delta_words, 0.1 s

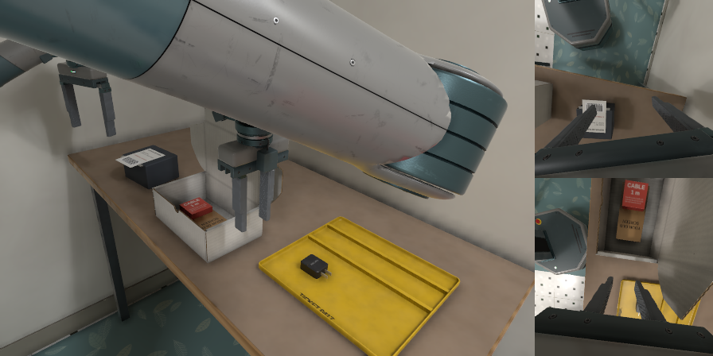R -15 393 589, 0 100 1, 74 0 67, 50. L -470 339 939, 0 100 0, -89 0 46, 128. Base. Camera 502, 2 46 89, 100 -4 0

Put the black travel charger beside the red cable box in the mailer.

R right 65 down 14 near 19 ccw 1 L right 0 tipaway 0 B500500500
